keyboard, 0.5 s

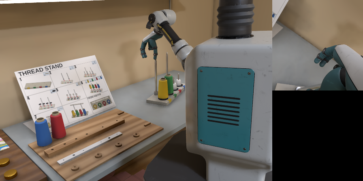R 59 270 1275, 0 100 0, -68 0 73, 60, tips 15 10 125, 24 84 125, 6 85 126, -10 40 66, -21 39 59. Base. Camera 523, -2 34 94, 100 5 0

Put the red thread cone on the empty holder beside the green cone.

> d1 r1 B -12 -29 4.0
